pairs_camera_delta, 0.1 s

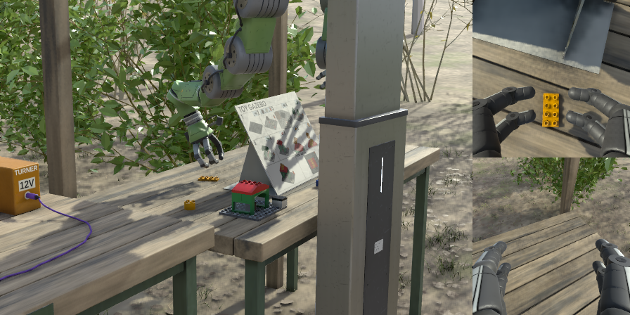R 370 -284 2731, -43 42 80, 84 -12 52, 126, tips 18 -74 147, 18 74 147, -18 74 147, -18 -74 147. L -69 23 2417, 43 90 8, -25 21 -95, 42, tips 18 29 131, 18 -29 130, -18 -29 131, -18 29 130. Base. Camera 585, 0 -98 -21

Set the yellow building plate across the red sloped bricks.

R: position x=+0 y=+0 z=+0 index index_x=+0 index_y=+0 index_z=+0 middle middle_x=+0 middle_y=+0 middle_z=+0 ring ring_x=+0 ring_y=+0 ring_z=+0 | L: position x=-1 y=+35 z=+7 rotation rx=-0.1 ry=-0.1 rz=+0.5 grip=-10 thumb thumb_x=+0 thumb_y=-8 thumb_z=+0 index index_x=+0 index_y=+5 index_z=+0 middle middle_x=+0 middle_y=+5 middle_z=+0 ring ring_x=+0 ring_y=-6 ring_z=+0 | base forward=+0 left=+0 turn_left=+0.0
